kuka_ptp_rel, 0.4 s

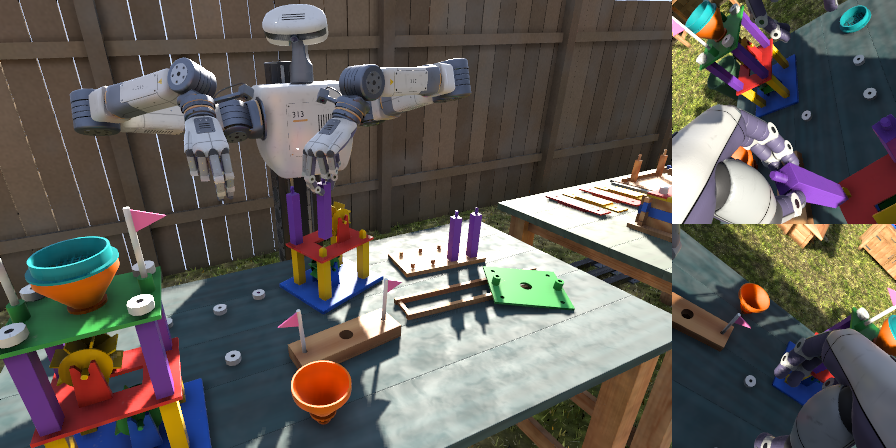R joints 130 76 -110 123 81 -75 48, 481 -321 302, 0 0 -100, 100 0 0, 53, tips 15 13 124, 24 80 125, 6 81 126, -10 40 66, -21 39 60. L joints 106 13 -93 87 102 -55 5, 522 -123 285, 0 1 -100, -35 94 0, 17, tips 15 -30 124, 24 -63 125, 6 -61 126, -10 -43 56, -22 -42 51. Torso joints 591. Base. Camera 1243 -389 529, -85 34 -40, 39 92 -4

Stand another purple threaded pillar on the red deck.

R: PTP_REL {A1 0.02, A2 0.08, A3 0.01, A4 -0.06, A5 0.05, A6 0.00, A7 -0.13}
L: PTP_REL {A1 -0.72, A2 -1.02, A3 -0.45, A4 -0.41, A5 -1.00, A6 0.72, A7 0.64}
L: GRIP(1.9)
L: SET_thumb({thumb_x -1.0, thumb_y 0.6, thumb_z 0.8})
